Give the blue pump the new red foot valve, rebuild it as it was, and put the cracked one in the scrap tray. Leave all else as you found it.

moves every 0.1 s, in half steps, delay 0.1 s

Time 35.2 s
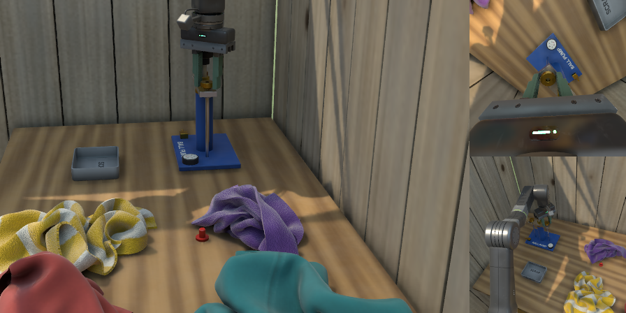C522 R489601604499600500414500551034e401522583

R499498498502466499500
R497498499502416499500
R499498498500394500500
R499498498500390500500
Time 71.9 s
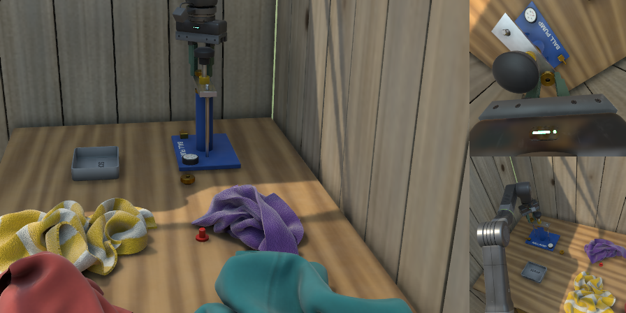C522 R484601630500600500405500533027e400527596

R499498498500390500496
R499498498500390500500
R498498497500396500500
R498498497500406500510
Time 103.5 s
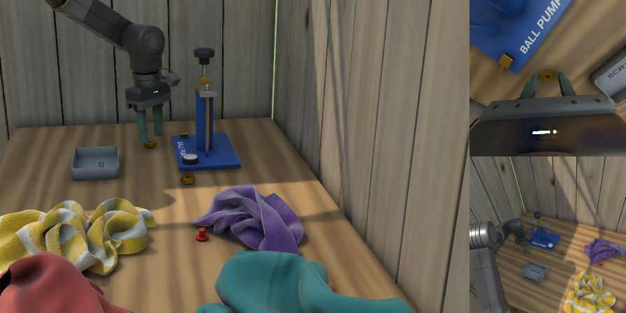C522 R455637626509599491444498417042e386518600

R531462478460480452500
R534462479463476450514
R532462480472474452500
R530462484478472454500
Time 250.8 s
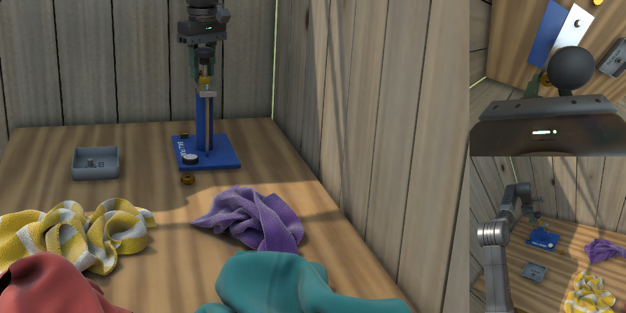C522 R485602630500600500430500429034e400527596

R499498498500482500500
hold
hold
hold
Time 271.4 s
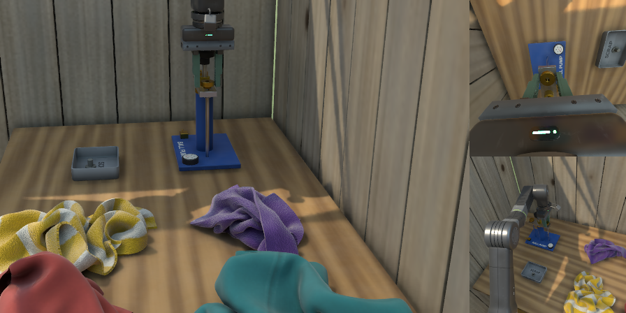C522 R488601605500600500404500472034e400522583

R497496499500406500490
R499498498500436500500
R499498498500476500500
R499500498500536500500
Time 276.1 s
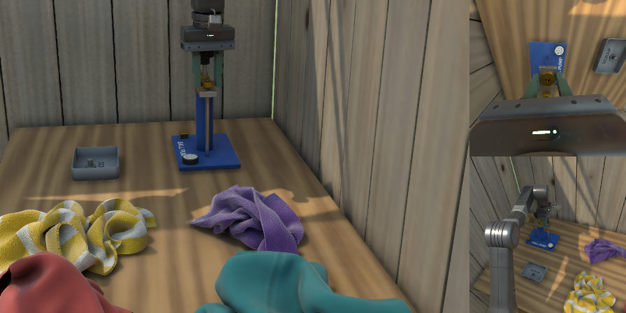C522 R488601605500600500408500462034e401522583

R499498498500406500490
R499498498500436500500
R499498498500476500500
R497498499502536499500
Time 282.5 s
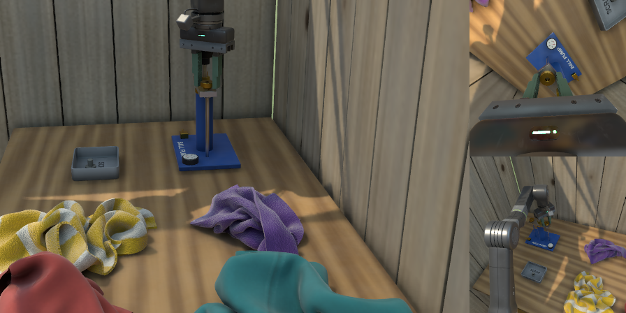C522 R488601605500600500406500533034e400522583

R498498497500388500500
R499498498500390500500
R497500499500396500500
R497500499500406500490
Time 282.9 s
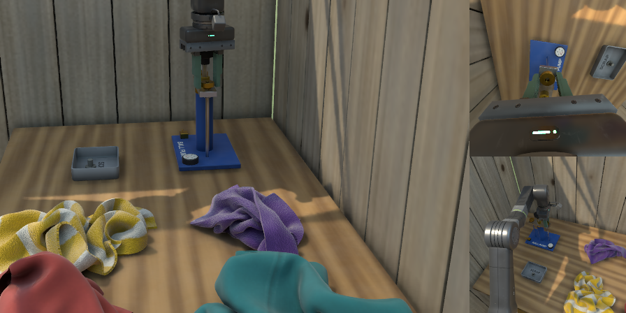C522 R488601605500600500412500453034e400522583

R499498498500436500500
R499498498500470500500
R499498498500490500500
hold
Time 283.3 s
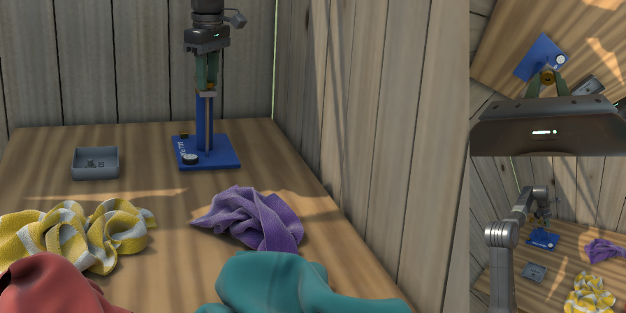C522 R488601605500600500445500417029e400522583

R499498498500500500494
hold
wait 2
R499498498500546500500
R499498498500592500500
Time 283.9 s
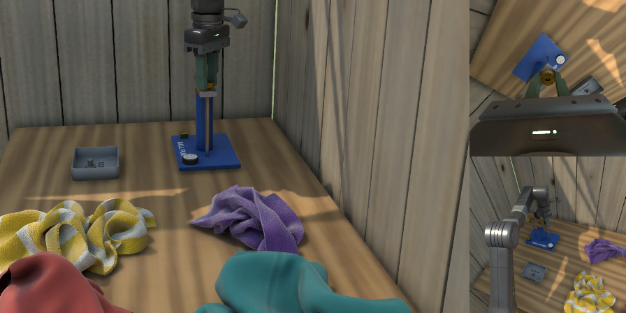C522 R488601605500600500442500418029e401522583

R499498498500608500500
R499498498500610500500
R498498497500612500500
R498498497500610500500
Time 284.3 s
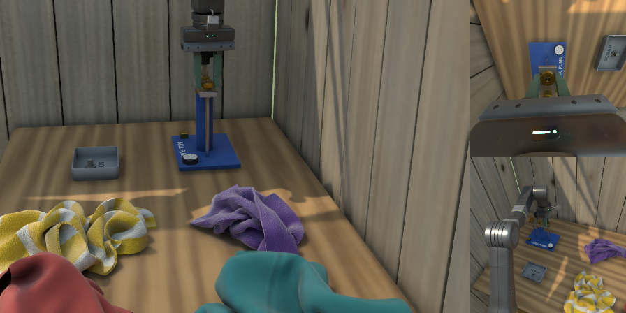C522 R488601605500600500401500486029e401522583

R498498497500604500500
R496498498500594500510
R496498498500564500505
R496498498500524500500
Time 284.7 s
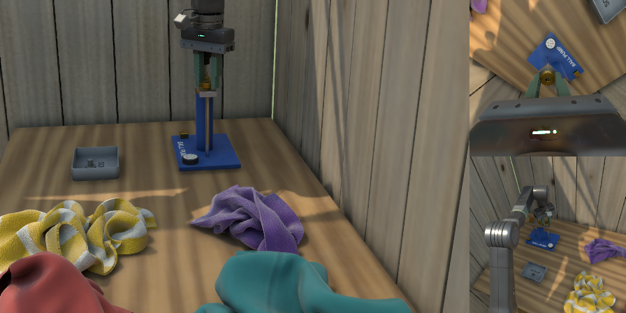C522 R489601605500600500417500556029e401522583

R496498498500464500500
R499498498500414500500
R499498498500394500500
R497500499500390500500
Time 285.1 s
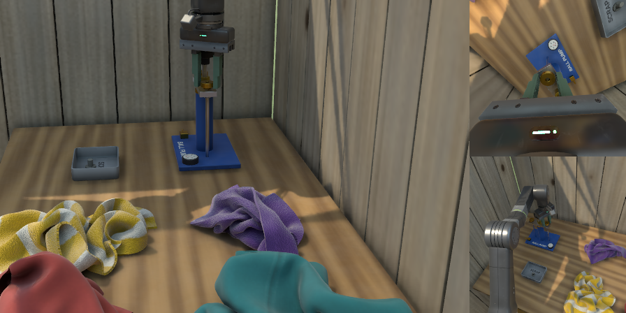C522 R489601605500600500403500523034e401522583

R497498499500390500500
R499498498500390500500
R499498498500396500500
R499498498500406500490
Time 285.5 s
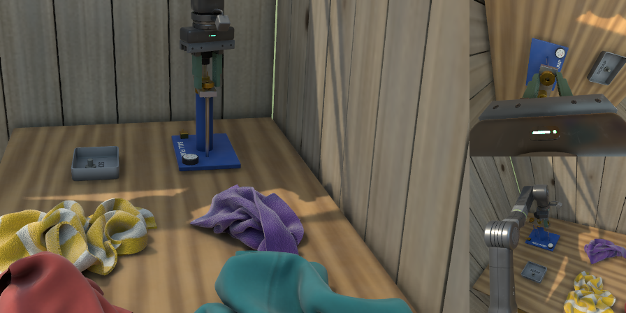C522 R488601605500600500417500444034e400522583

R497498499500436500500
R497498499500476500500
R499498498500536500500
R499498498502586499500
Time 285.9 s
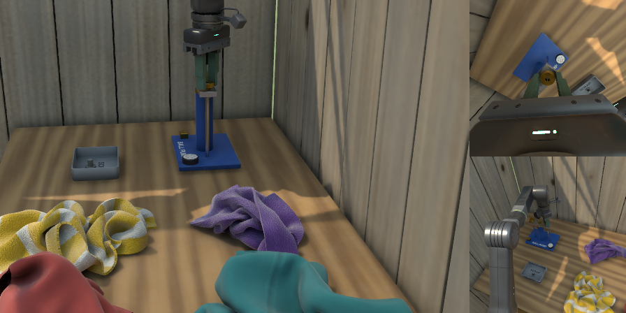C522 R488601605500600500440500420029e400522583

R499498498502606499500
R499498498500610500500
R498498497500610500494
R498498497500610500500
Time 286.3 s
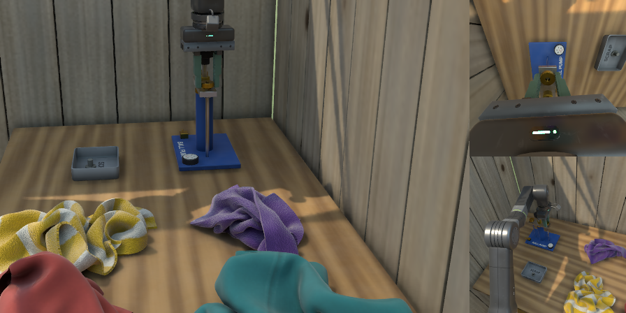C522 R488601605500600500401500486029e400522583

R498498497500604500500
R496498498500594500510
R496498498500564500505
R496498498500524500500
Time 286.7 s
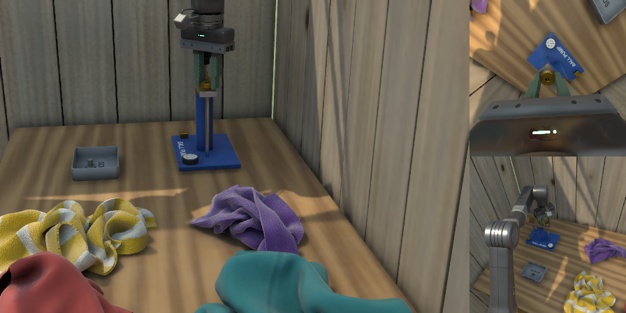C522 R489601605500600500417500556029e400522583

R496498498500464500500
R499498498500414500500
R499500498500394500500
R499500498500390500500
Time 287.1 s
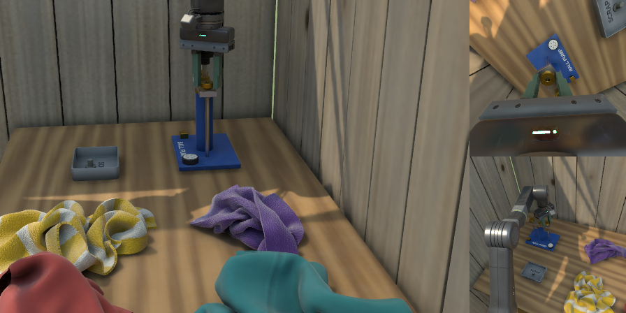C522 R488601605500600500403500523034e400522583

R497498499500390500500
R497498499500390500500
R499498498500396500500
R499498498500406500490
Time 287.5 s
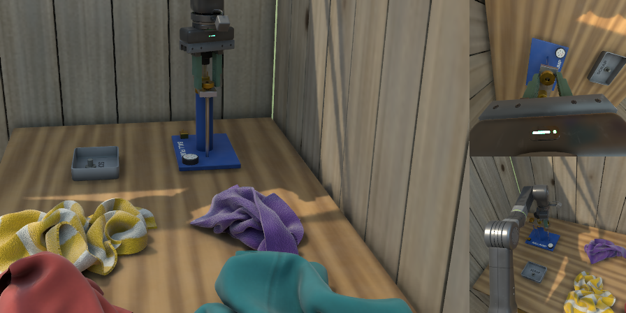C522 R488601605500600500417500444034e400522583

R499498498500436500500
R497498499500470500500
R497498499500490500500
hold
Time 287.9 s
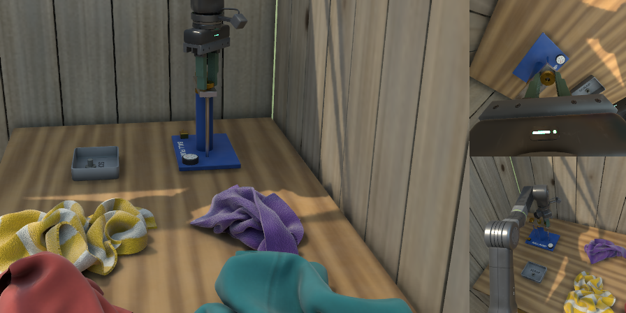C522 R488601605500600500445500416029e400522583

R497498499500500500494
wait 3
R499498498500546500500
R499498498500592500500
R497498499500608500500
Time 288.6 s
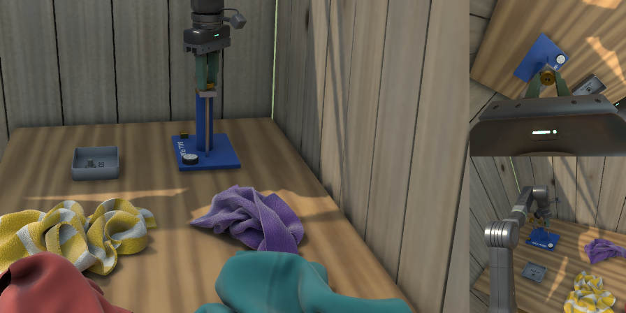C522 R488601605500600500435500424029e400522583

R497498499500610500500
R497498499500610500500
R497498499500610500500
R497498499500606500500
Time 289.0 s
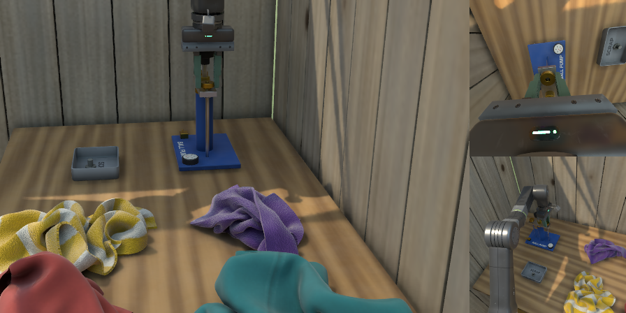C522 R489601605500600500400500496029e401522583

R497498499500594500510
R497498499500562500505
hold
R499498498500466500500
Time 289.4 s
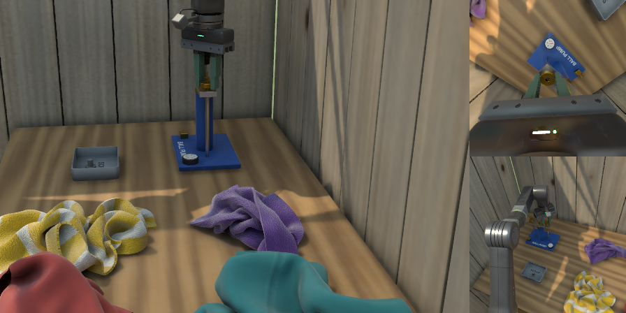C522 R489601605500600500419500558032e401522583

R498498497502416499500
R498500497502394499500
R499498498500390500500
R499498498498388501500
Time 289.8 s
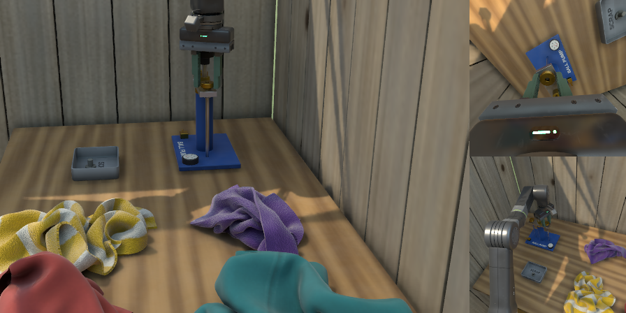C522 R488601605500600501401500513034e400521583

R497498499500390500500
R497498499502396499500
R499498498500406500490
R499500498500438500500
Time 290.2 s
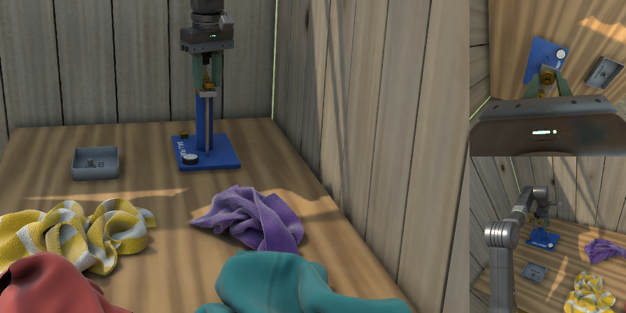C522 R488601605500600500423500437034e400522583

hold
R498498497500534500500
R499496498500584500500
R499496498500606500500
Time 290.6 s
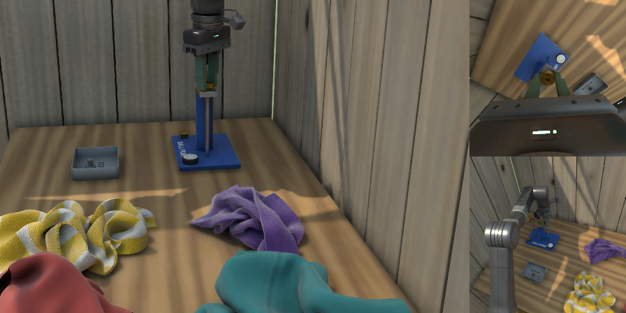C522 R488601605500600500434500425029e401522583

R499496498500610500494
R498496497500612500500
R498496497500610500500
R498496497500604500500
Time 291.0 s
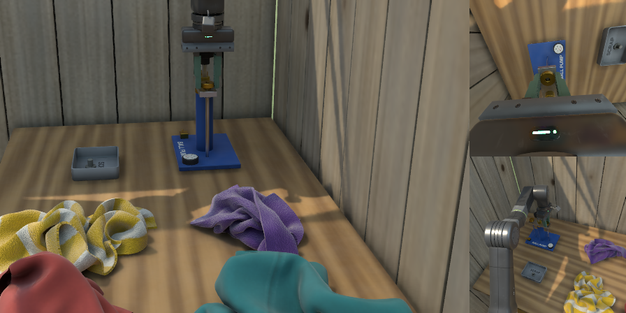C522 R489601605500600500400500497029e401522583

R496496498500594500510
R496496498500564500505
R496496498500524500500
R496496498500466500500
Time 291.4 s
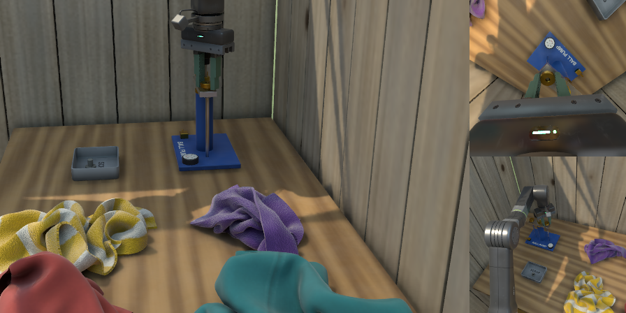C522 R489601605500600500419500559029e400522583

R497498499500414500500
R499500498500392500500
R499500498500390500500
R499500498500390500500
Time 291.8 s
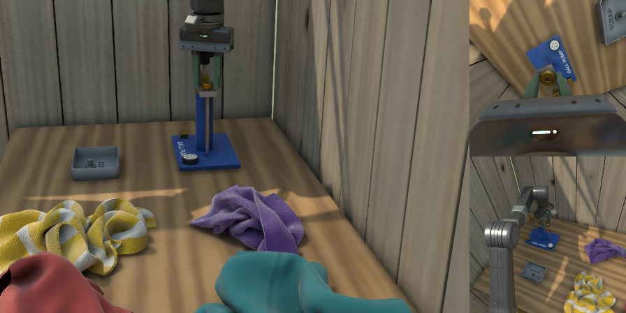C522 R488601605500600500401500513034e400522583

R497500499500390500500
R497498499500396500500
R499496498500406500490
R499498498500436500500
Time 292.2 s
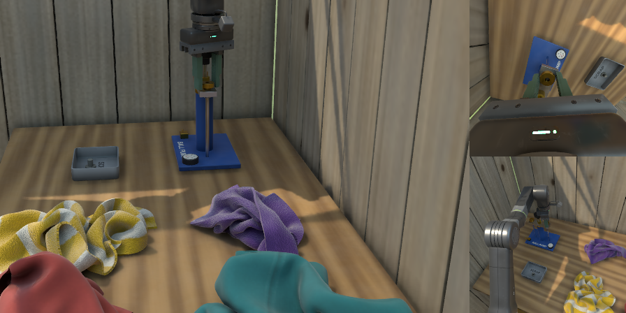C522 R488601605500600500423500437034e400522583

R499500498500470500500
R497500499500490500500
hold
R497500499500500500494
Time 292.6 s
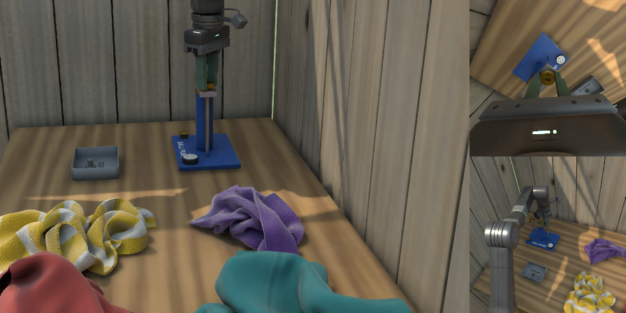C522 R488601605500600500446500416029e400522583

hold
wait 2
R499500498500546500500
R499500498500592500500
R499500498500610500500
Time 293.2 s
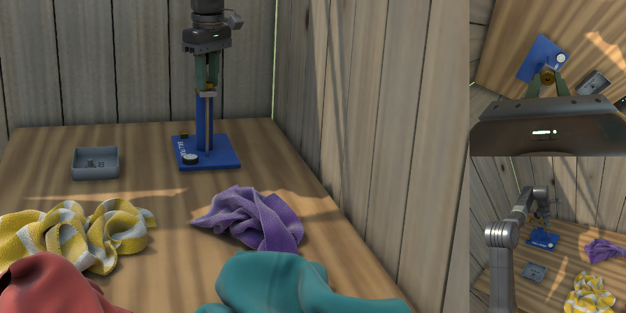C522 R488601605500600500428500431029e401522583

R497498499500610500500
R497498499500610500500
R497498499500610500500
R497498499500604500500
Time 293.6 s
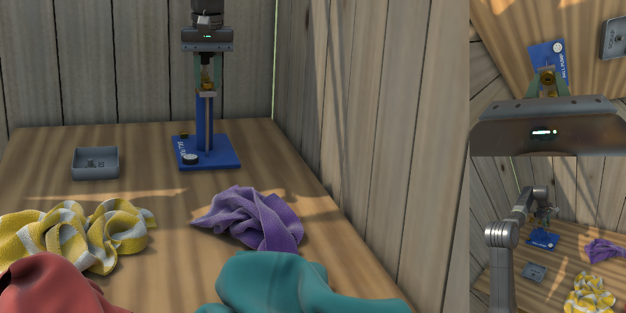C522 R489601605500600500400500507029e400522583

R496498498500594500510
R496498498500564500505
R496498498500524500500
R499498498500464500500
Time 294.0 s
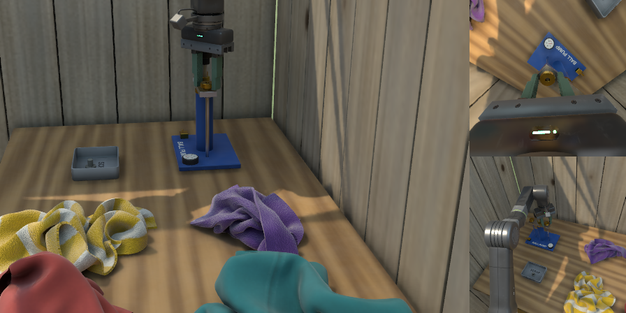C522 R488601605500600500420500560039e400522583

R499500498500414500500
R499500498500394500500
R499498498500390500500
R499498498500390500500
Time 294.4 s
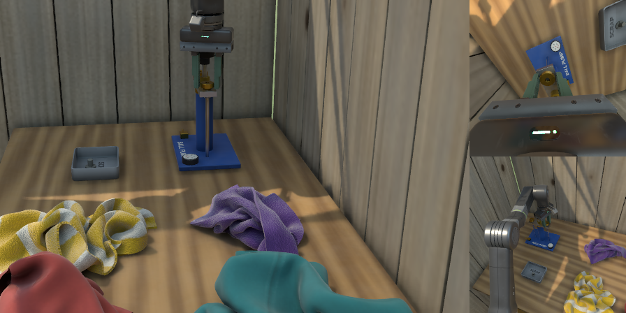C522 R488601605500600500400500502034e400522583

R499498498500390500500
R497498499500396500500
R497498499500406500490
R499498498500436500500
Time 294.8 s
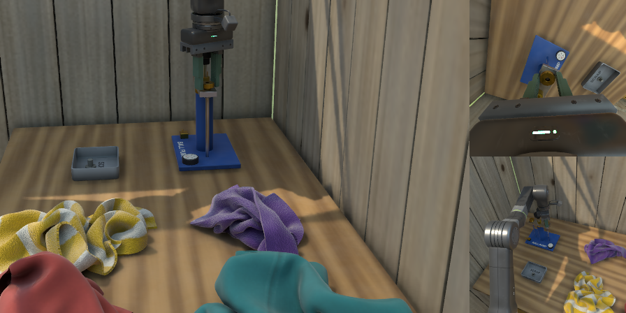C522 R488601605500600500429500430034e400522583

R499498498500476500500
R499498498500536500500
R497498499500586500500
R497498499500606500500
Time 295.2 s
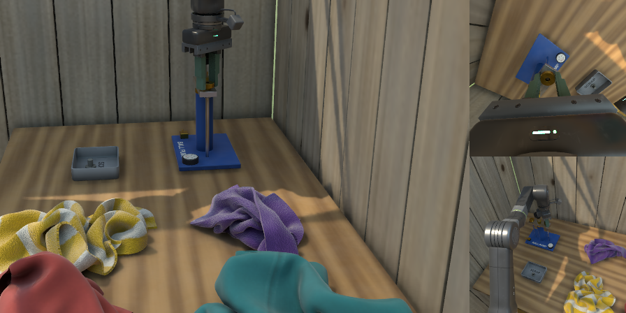C522 R488601605500600500428500431029e401522583

R497498499500610500494
R499498498500610500500
R499498498500610500500
R498498497500606500500
